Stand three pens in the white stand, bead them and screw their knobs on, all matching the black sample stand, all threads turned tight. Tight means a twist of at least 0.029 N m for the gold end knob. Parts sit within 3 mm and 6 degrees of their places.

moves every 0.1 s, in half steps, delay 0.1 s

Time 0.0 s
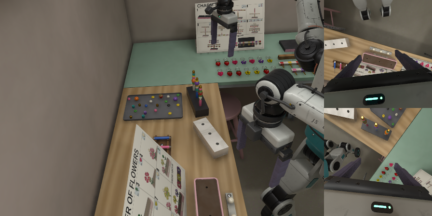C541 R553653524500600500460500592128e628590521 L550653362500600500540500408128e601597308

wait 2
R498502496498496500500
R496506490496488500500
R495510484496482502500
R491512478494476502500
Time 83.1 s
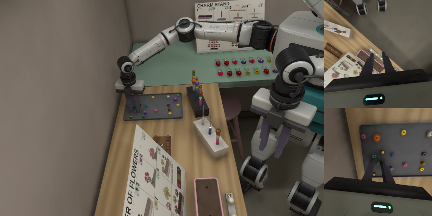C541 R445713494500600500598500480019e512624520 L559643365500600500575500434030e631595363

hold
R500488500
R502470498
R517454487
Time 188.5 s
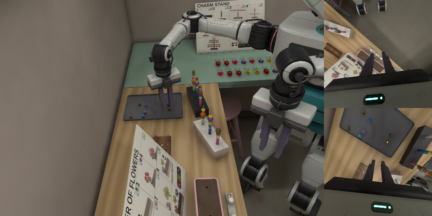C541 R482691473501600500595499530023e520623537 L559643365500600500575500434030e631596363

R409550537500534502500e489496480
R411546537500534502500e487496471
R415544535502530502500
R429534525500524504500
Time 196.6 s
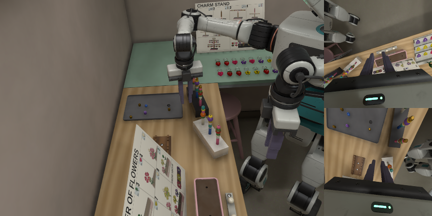C541 R503677463501600500599499510021e519621535 L559643365500600500463500407030e630599362

R405544530500506502500 L500500500498598500500
R407544532500506502500 L500500500498596500500
R407542530500504502500 L500500500500596498500e502490504
R407542530500504502500 L500500500500598500500
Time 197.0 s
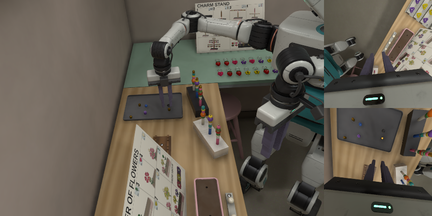C541 R482687470502600500600498506021e518622534 L559643365500600500410500457030e630598362

R407542530500506504500e487494475 L500500500500598500500e502496500
R407542530500506504500 L500502500500598500500
R405540528500506504500 L498498500500598500500
R407544530500506502500 L500500500500598500500
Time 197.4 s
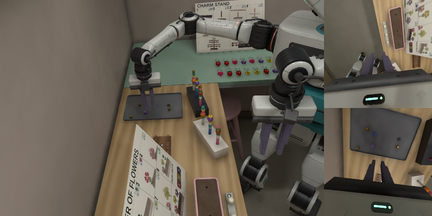C541 R462695477501600500600499502021e515622527 L559643365500600500405500530030e630599362

R407542528500504502500 L500500500500598500500e498502500
R419536523500504504500 L500500498500574500500
R439526516502504504500 L500500500500534500500
R464516511
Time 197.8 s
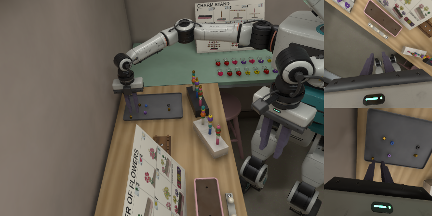C541 R444704483501600500600499498021e510625512 L558643365500600500439500579030e630599362

R484506503500500502500
L500500500500500500500
hold
hold
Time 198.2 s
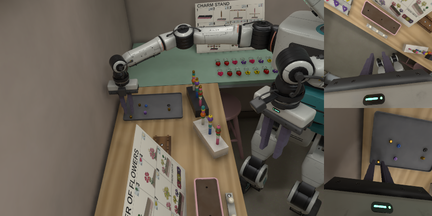C541 R440705484501600500600499497021e510626510 L559643365500600500440500580030e630599362

hold
R502520500
R504536500
R502538500
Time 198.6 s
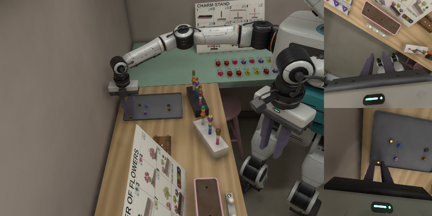C541 R441708484500600500600500497021e510626510 L559643365500600500440500580030e630599362

R500530500
R500516500
hold
hold
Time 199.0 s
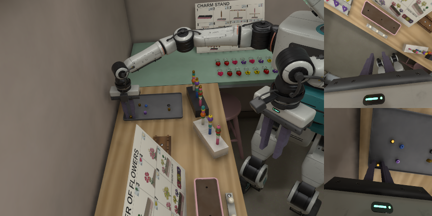C541 R441713484500600500600500497021e510629509 L558643365500600500440500580030e630599362

hold
hold
R500500500500500500479
hold
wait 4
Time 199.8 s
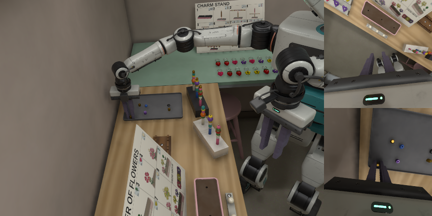C541 R441713484500600500600500497012e510629509 L558643365500600500440500580030e630599362

R500488498 L498502508500502502500
R502466498 L493508522500506508500
R510452496500494500500 L487516538497512516500
R522454493500480500500 L482522555495516524500
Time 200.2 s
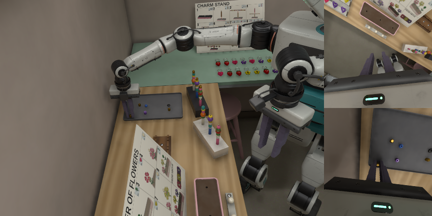C541 R441708484500600500600500498012e510626512 L557644369496600499442498582030e632601359

R532464489500468500500 L477524567495518530500
R537474487500460500500 L475526571495520530500e523516479
R541480486500456498500 L475526573497520530500
R543482484500456498500e509486526 L477526573497520530500
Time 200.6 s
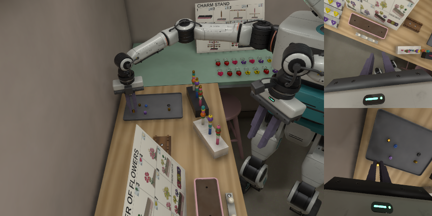C541 R448701481499600500597501524012e513623521 L552650383474596497456491589030e636605355

R543480482500456498500 L477526571497520530500
R545480484500454498500 L477524571495520530500
R545482486500454498500 L475524573495520530500
R543482484500456498500 L475522573495520530500
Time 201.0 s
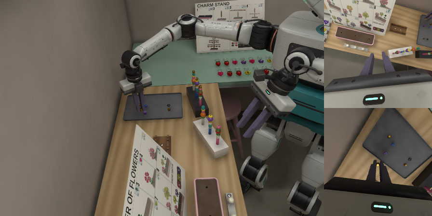C541 R458697478500600500583500555012e515621527 L547655399452588498472487595030e636610353

R543480482500456500500 L477522573497520530500
R545482484500454500500 L479524575497520530500
R545482484500456498500 L479524575495520530500
R543480484500456498500 L479522575495520530500
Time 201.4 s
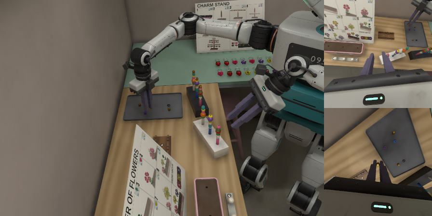C541 R468692474499600500559500581012e517621531 L542660416434575504490486599030e633617355

R543482484500456498500 L479520575495520530500
R545482484500456498500 L479520575495520530500
R545482484500454498500 L479522575495520530500
R545482484500454498500 L481520575495520530500
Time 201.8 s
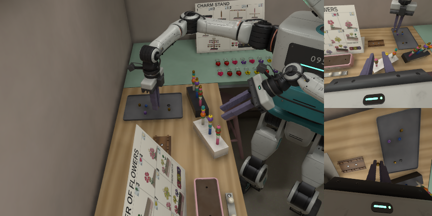C541 R477688470500600500529500596012e518622534 L537665432420559512508490599030e627626359

R543480484500456500500 L481518575497520530500
R543480484500456500500 L481518573497520532500
R543482484500456498500 L486534562495518526500
R541484484500456498500 L490560544497512518500
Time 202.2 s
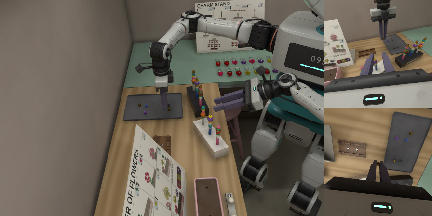C541 R486684467499600500499500600012e519621535 L534669447412542522522496597030e623636363

R541482484500454498500 L495582524500506510500
R545482484500454498500 L500596510
R547480484500456500500 L500588500
R547480482500456500500e500488498 L500566498
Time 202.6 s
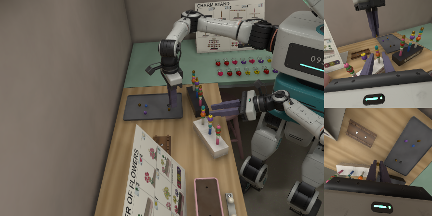C541 R495680463500600500464500593012e519621534 L532686453410535526528500596030e624651368

R545480482500454498500 L500540498
R543482484500454498500 L502518500
R541484486500456500500
R539486485500456500500
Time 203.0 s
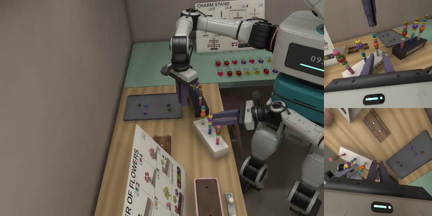C541 R506676459500600500431500573012e518619533 L532696453410535527528500596030e626658369

R541486486500456498500
R545486484500454498500
R547486482500456500500
R547486482500458500500
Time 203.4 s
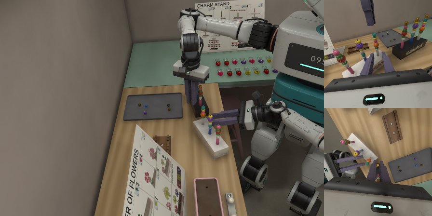C541 R515673456500600500411500545012e516617530 L532696453410535526528500596030e626658369

R541488486500462500500
R528494489500472498500
R516496493500484498500
hold
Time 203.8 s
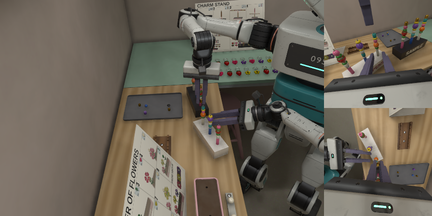C541 R523670453500600500403500523012e515616527 L532696453410535526528500596030e626658369

hold
hold
hold
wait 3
L486504501
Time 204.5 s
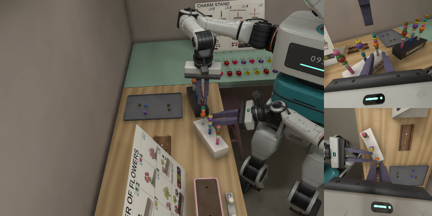C541 R523670453500600500402500520012e515616526 L532696453410535526528500596030e626658369

L474508503
L468512507
L466514509
L470512509
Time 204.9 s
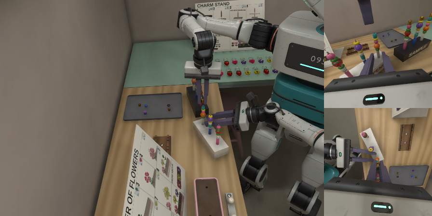C541 R523670453500600500402500520012e515616526 L527698454410535526528500596030e624658372

L476510507
hold
L496500502
hold
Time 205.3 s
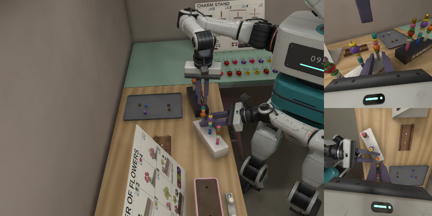C541 R523670453500600500402500520012e515616526 L522699455410535526528500596030e622659375

L500500500
L500500500498500500497
hold
L500500500
L500500500500500500497
hold
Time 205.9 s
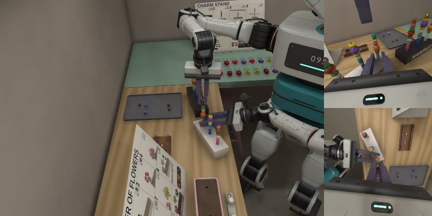C541 R523670453500600500402500520012e515616526 L522699455410536526528500596025e621659375

L500500500500500500497
hold
L500500500500500500497
hold
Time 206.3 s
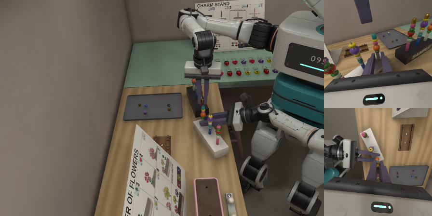C541 R523670453500600500402500520012e515616526 L522699455410536526528500596019e621659375

L500500500502500500497
hold
L500500498500500500497
hold
